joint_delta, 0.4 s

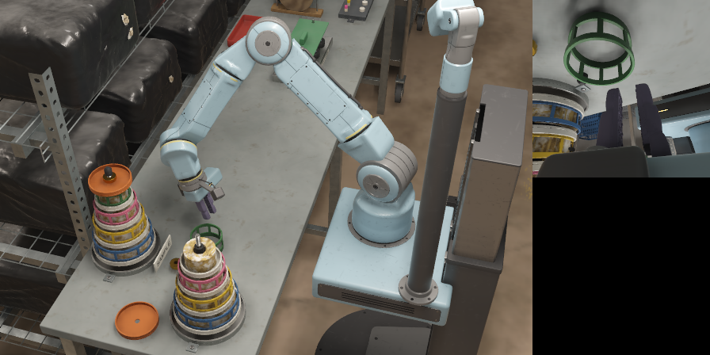R joints 14 43 38 109 -34 62 31, 472 126 97, -32 9 -94, -26 -97 0, 14. Torso joints 515. Base. Camera -85 1289 1382, 24 -70 -68, -95 -30 -3

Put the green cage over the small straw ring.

R502503487511493476507500 B500500500
